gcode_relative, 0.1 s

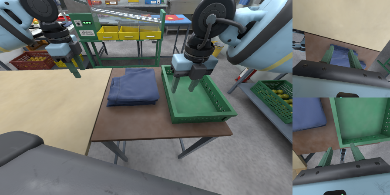R 489 -56 190, -1 1 -100, 32 -95 -1, 56. L 495 374 195, 0 1 -100, 95 30 0, 46. Base. Camera 212 17 443, 63 14 -77, 22 -98 0

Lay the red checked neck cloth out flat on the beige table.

M100 (base) -24.8 -1.8 1.7
